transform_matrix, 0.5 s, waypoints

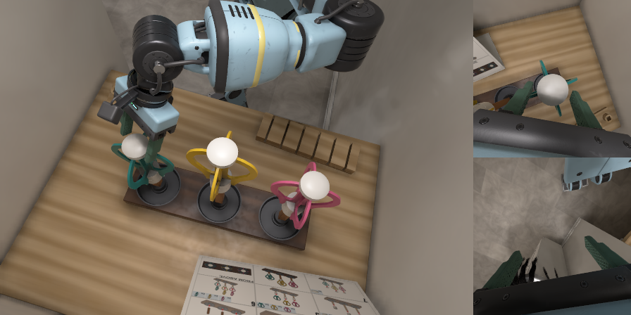R 255 -338 399, 0 0 -100, 0 100 0, 110. L 520 538 303, 40 12 -91, 30 -95 0, 66. Base. Camera 489 826 834, -22 -32 -92, -90 43 7
right matrix: -1.000 0.001 0.000 0.255 0.001 1.000 0.000 -0.338 0.000 0.000 -1.000 0.399; gripper: 0.110
left matrix: 0.866 0.303 0.398 0.520 0.277 -0.953 0.123 0.538 0.417 0.004 -0.909 0.303; gripper: 0.066
base: 0.000 0.000 0.000

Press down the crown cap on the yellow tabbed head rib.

left matrix: 0.866 0.303 0.398 0.519 0.277 -0.953 0.122 0.539 0.417 0.004 -0.909 0.322; gripper: 0.068
